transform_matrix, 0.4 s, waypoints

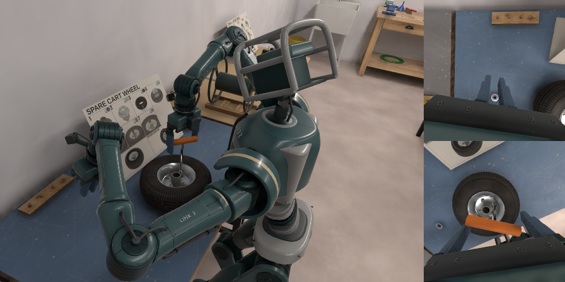R 319 20 208, 0 0 -100, -25 -97 0, 110. L 445 335 192, 32 9 -94, -16 -98 -14, 17. Base. Camera -83 836 844, 29 -78 -56, -91 -40 10
right matrix: 0.968 -0.252 0.002 0.319 -0.252 -0.968 0.002 0.020 0.001 -0.002 -1.000 0.208; gripper: 0.110
left matrix: 0.935 -0.156 0.319 0.445 -0.193 -0.977 0.087 0.335 0.298 -0.143 -0.944 0.192; gripper: 0.017
base: 0.000 0.000 0.000

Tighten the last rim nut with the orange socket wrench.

right matrix: 0.740 0.673 -0.001 0.319 0.673 -0.740 0.002 0.020 0.001 -0.002 -1.000 0.208
left matrix: 0.935 -0.156 0.319 0.445 -0.193 -0.977 0.087 0.335 0.299 -0.143 -0.944 0.192
